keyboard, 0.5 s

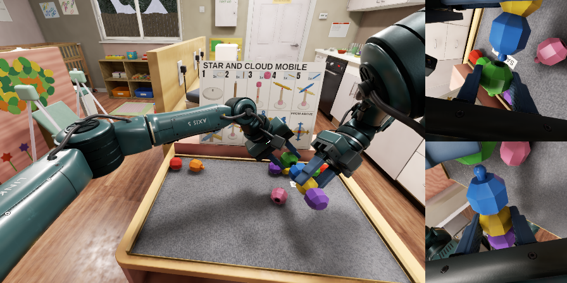R 218 311 312, -66 67 -33, 70 71 4, 40. L 209 311 410, 71 70 4, -70 71 -7, 40. Base. Camera 435, 0 53 85, 100 0 0

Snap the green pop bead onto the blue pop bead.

R> x14 L> f1 s12 k1 x14
